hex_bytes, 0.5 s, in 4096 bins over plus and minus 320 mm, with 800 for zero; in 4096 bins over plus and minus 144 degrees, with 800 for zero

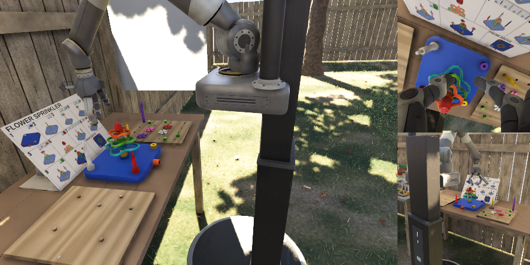R -452 354 935, -1 100 3, -15 -3 99, 37, tips 0 -31 176, 30 122 160, 0 29 178, -30 125 157. Base. Camera 559, -2 43 90, 100 5 0

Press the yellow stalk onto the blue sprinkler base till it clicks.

6ABB4A8C68147FE821C2E80080080080080B7F7800800800800800800800800800
